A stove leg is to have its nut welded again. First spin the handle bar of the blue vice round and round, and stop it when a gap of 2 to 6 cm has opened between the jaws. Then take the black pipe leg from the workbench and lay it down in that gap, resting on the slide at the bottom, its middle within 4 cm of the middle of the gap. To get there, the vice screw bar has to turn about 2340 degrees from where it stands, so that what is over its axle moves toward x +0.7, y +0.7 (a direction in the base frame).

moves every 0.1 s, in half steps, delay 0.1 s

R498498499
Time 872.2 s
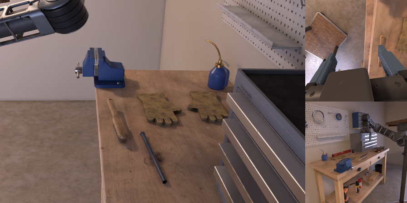C526 R428597592505600498595496531094e445565510

R492512509501502494500
R485534526505502487500
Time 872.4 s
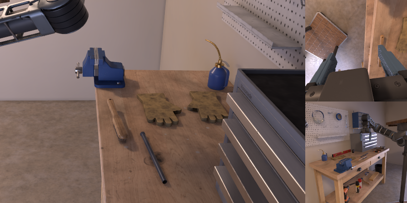C526 R428597592505600498595496530094e445565510

R476556541507504481500
R472570553508504475500
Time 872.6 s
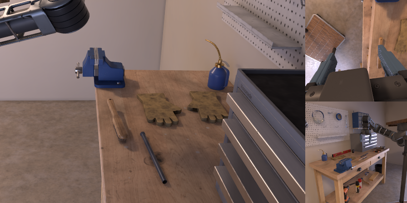C526 R426602595511599500595490529094e445565512

R469576558509504473500e505498568
R466578559510506471500e501494577
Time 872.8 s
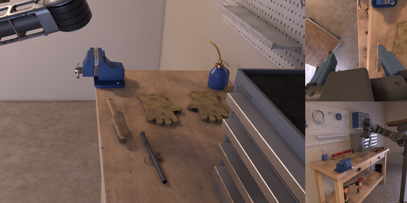C526 R424610601520598501594480528094e446565517

R467576557510506471500
R466576559510506471500
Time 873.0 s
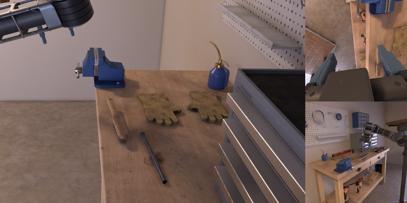C526 R420621609533594504591467524094e447565530

R466576559510504471500
R464576558510504471500
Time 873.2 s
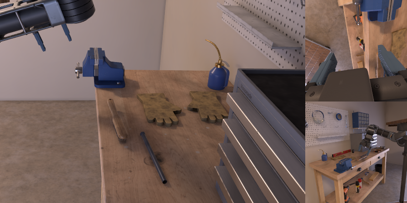C526 R418627614540591505589460522094e447565536

R465576561511506469500
R468576563511506469500
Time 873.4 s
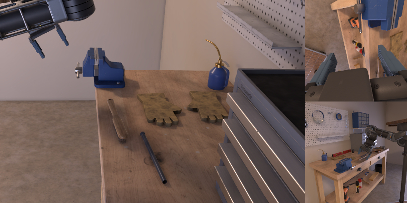C526 R415636620550586507584450519094e445567548

R478574561510506471500
R491570559509504473500e457532607
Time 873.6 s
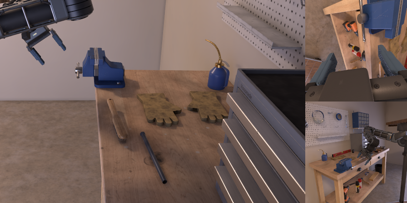C526 R412644627559580509578440516094e443571562

R506560554508504475500e453506588
R517548547506504478500e461504567
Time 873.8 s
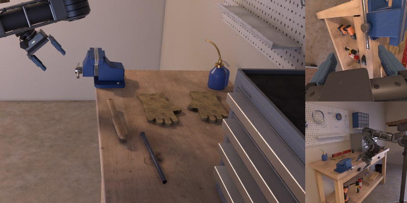C526 R412651633567574510572432513094e439575574

R525538537506504482500e478516543
R527528529505502487500e488522525
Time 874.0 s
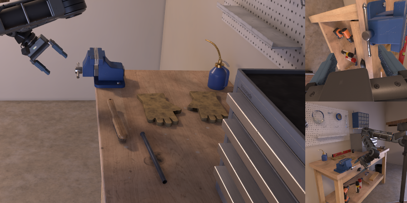C526 R414656638573568510567427511094e434575581

R521516519
hold
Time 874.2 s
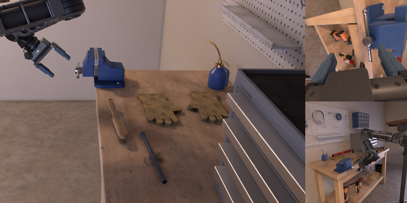C526 R417659641576565511564424509094e433577585

R502498501501500498500
hold
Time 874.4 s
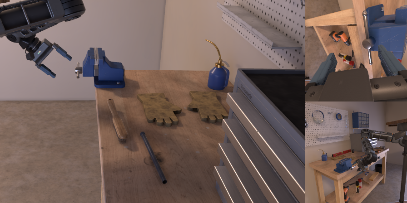C526 R418660642576564511564423509094e433578585

R499496497500500500500
R511494502
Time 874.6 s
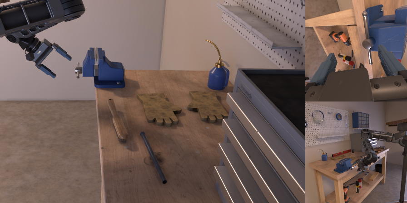C526 R418660642576564511564423509094e433578585

R528492512
R537498528
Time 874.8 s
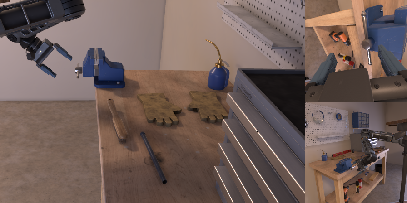C526 R419660642576564511564423509094e433578585

R536506542
R521526552e490522522
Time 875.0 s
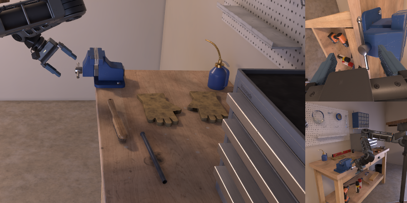C526 R424660646576564511564423509094e434578584

R505546551e478534538
R494572538
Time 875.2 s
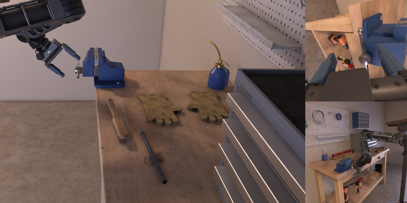C526 R426663651576564510564423509094e433580585

R495596513
R501596475
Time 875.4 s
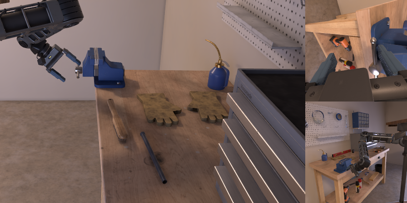C526 R426671655577563510563423508094e430585590

R501598434e522554478
R506560402e535524456
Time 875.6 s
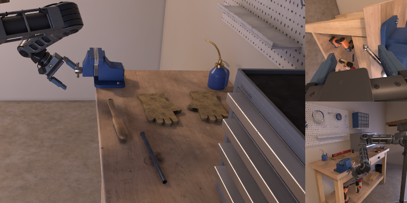C526 R427682649577562511562422509094e431595590

R511514389e546492437
R514466397e545464431
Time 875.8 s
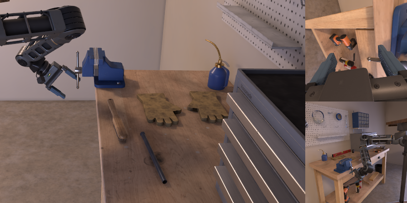C526 R427685642577562512562422510094e433595588

R514422416e536436433
R510396459e518420453
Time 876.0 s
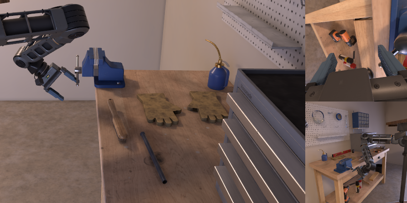C526 R427678631576564512563423511093e438588578

R502390504e503422474
R494402550e483442509
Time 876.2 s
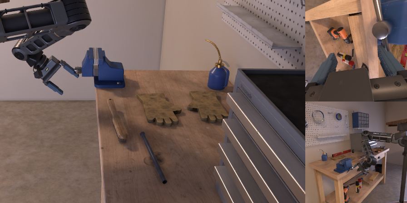C526 R427671630575565511564424511091e439584576

R487424585e466466543
R485470605
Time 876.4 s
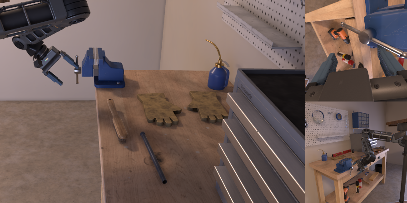C526 R427662638575566510565425510093e436576579

R478522605
R478564577
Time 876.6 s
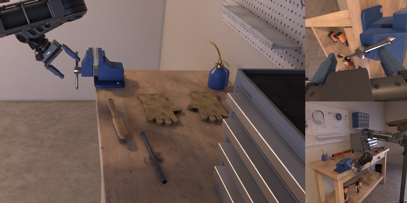C526 R426662646575565509565424508094e435577582

R482594543e471574550
R489600496e490568522
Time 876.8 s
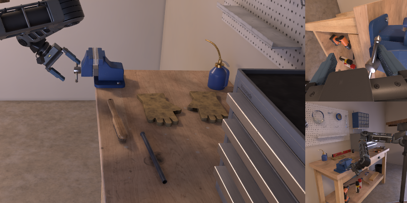C526 R426670653576564509564423507094e431584589

R494598450e512560491
R500570412e529536466
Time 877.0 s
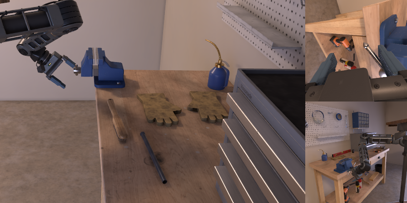C526 R426681650577563510562422508094e430593591

R507530388
R514472397
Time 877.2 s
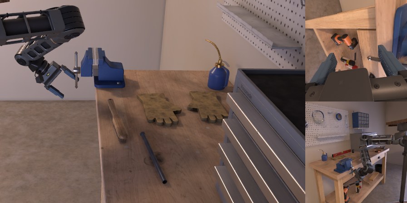C526 R425685643577563511563423510094e432595589

R516432410e537438436
R511402449
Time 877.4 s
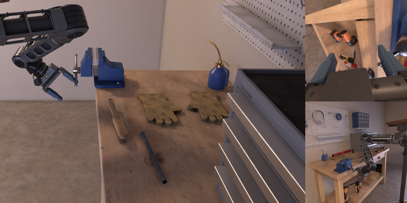C526 R426680632576564512563423511093e437588580

R506388490
R496398539e489438498
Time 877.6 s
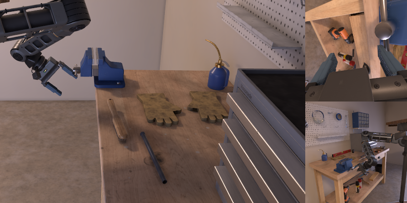C526 R426670630575566511565425511091e438581576

R490416577e468454535
R486456600
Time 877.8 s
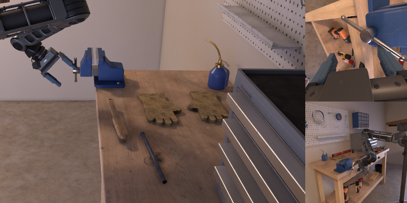C526 R425664634574566510565425511091e438578577

R480504606
R479554585
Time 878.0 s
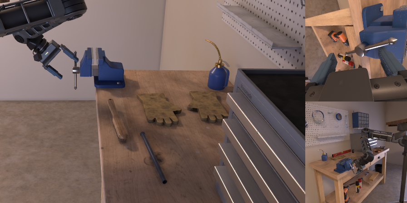C526 R425663647575565509565424508094e433579585

R481588556e467576557
R489600507e487568527
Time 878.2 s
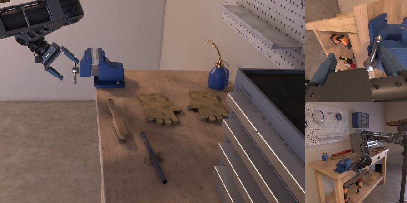C526 R424668653576565509564424508094e431583589

R496600463e503564502
R501578422e525544473
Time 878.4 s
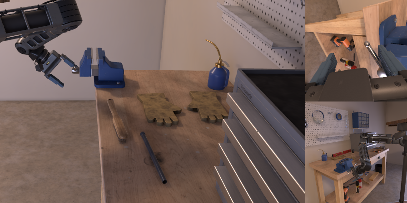C526 R424680651577563510562422508094e429592592

R507542396e541514450
R514486392e546480437
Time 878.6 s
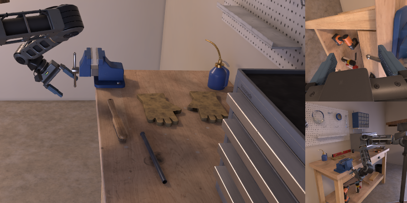C526 R424685642576563512563423510094e433594588

R514444400e544448433
R512408435e527428446
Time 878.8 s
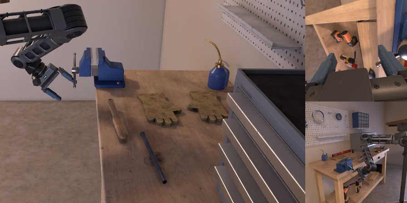C526 R424683635576564512563423511093e435593585

R507390476e509416464
R498396524
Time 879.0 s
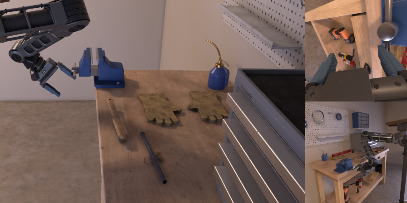C526 R424674629575565512564424511092e437585580

R491406567
R487444594
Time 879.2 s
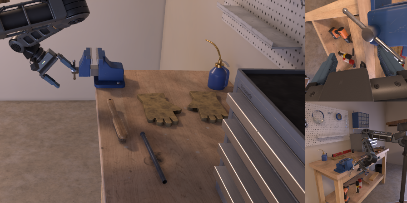C526 R424663635574566510565425511092e436577579

R482492610e454516571
R478542594
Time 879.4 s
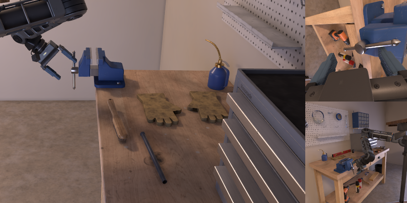C526 R423661643575566509565425509094e435577581

R480580567
R486598520e482576536
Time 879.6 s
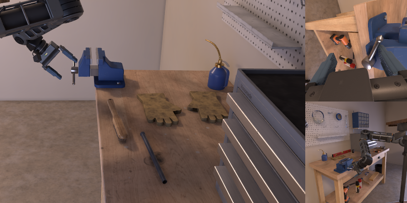C526 R423667652576565510564424508094e430581589

R494600474e499564509
R501584431e521550480
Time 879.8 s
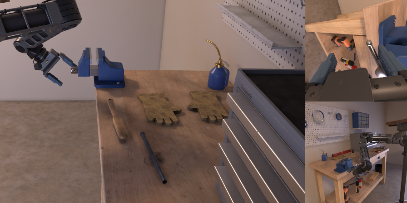C526 R423679652577563511562422508094e428591593

R505556399e537528457
R510506390e546488441
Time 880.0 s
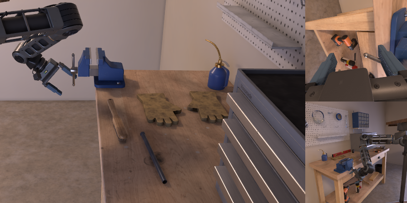C526 R422684646577563511562422510094e430593592

R516456393e546456432
R514416425e536434438
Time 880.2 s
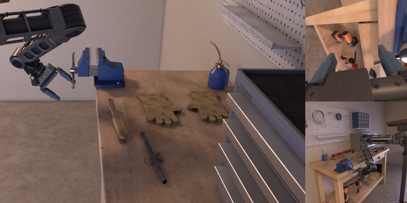C526 R423682633576564512563423511093e435590584

R508396466e516420456
R498390515e496420484
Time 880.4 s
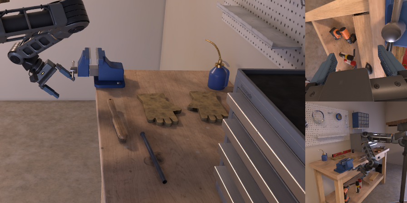C526 R423673629575565511564424511091e437582579

R493400556e479440513
R493426560
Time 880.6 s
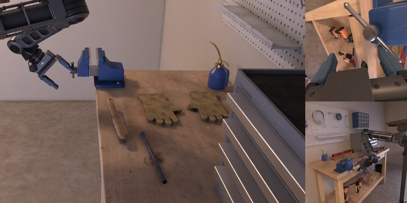C526 R422666632574566510565425511091e437579579

R497456537
hold
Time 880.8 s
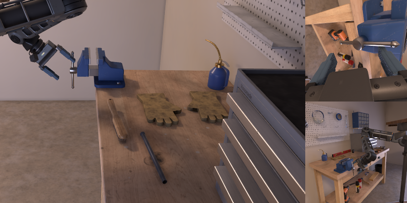C526 R422659638575565510565424509094e435574581

R501496498
hold
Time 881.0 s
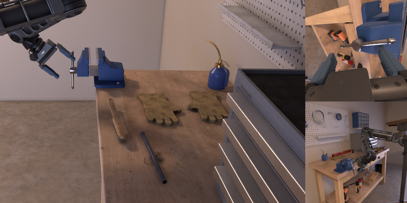C526 R422659639576565511564424509094e434574581

R499496497
hold
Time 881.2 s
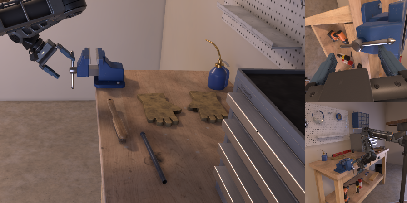C526 R422659639576564511564423509094e434574581

R498494496
R498494496
hold
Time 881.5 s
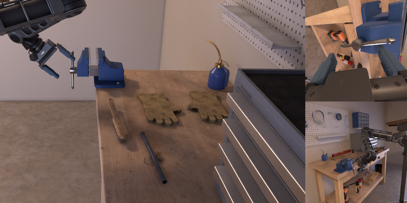C526 R422659638576564511564423509094e434574581

hold
R489508542
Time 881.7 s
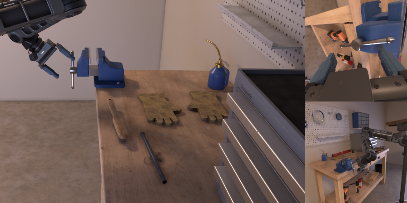C526 R422659638576564511564423509094e434574581

R482526582
R477560591e461558567
